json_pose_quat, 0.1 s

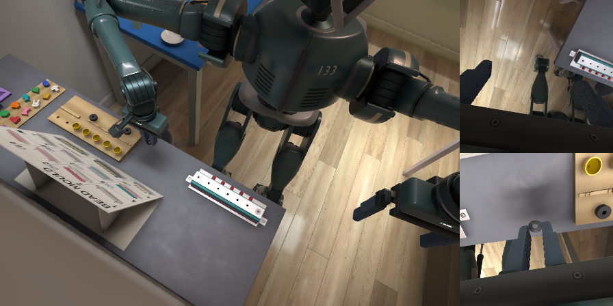R 301 -318 102, 0 -1 -100, -8 -100 1, 16. L 416 241 359, 0 1 -100, 0 -100 -1, 110. Base. Camera 635 -37 773, -50 -6 -86, -34 93 13
{"right": {"position": [0.301, -0.318, 0.102], "rotation": [0.003, 0.999, -0.040, 0.001], "gripper": 0.016}, "left": {"position": [0.416, 0.241, 0.359], "rotation": [0.003, -1.000, 0.000, 0.000], "gripper": 0.110}, "base": [0.000, 0.000, 0.000]}

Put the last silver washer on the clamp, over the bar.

{"right": {"position": [0.313, -0.260, 0.103], "rotation": [-0.003, 0.999, 0.047, 0.001], "gripper": 0.015}, "left": {"position": [0.416, 0.242, 0.359]}}
